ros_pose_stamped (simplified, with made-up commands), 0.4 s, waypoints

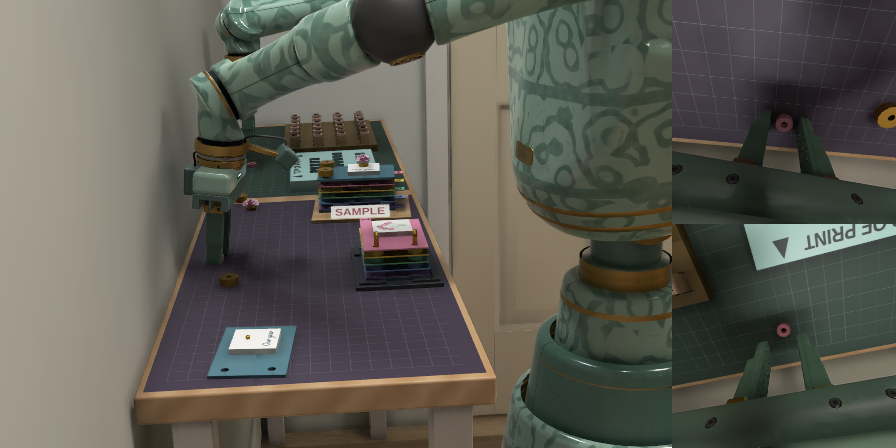R 484 -538 58, 0 0 -100, 13 99 1, 29. L 569 -25 14, 12 -4 -99, 27 96 -1, 29. Base. Camera 589 1147 406, -15 -94 -30, -98 17 -5
right_pose: {position: {x: 0.4841, y: -0.5380, z: 0.0583}, orientation: {x: 0.065, y: 0.998, z: 0.002, w: 0.002}}
right_gripper: {position: 0.0288}
left_pose: {position: {x: 0.5694, y: -0.0248, z: 0.0136}, orientation: {x: 0.134, y: 0.989, z: -0.011, w: 0.060}}
left_gripper: {position: 0.0287}
base: {forward: 0.0000, left: 0.0000, turn_left: 0.000}

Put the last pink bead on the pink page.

right_pose: {position: {x: 0.4841, y: -0.5385, z: 0.0581}, orientation: {x: 0.065, y: 0.998, z: 0.002, w: 0.002}}
left_pose: {position: {x: 0.5694, y: -0.0250, z: 0.0142}, orientation: {x: 0.142, y: 0.988, z: -0.013, w: 0.062}}
left_gripper: {position: 0.0127}
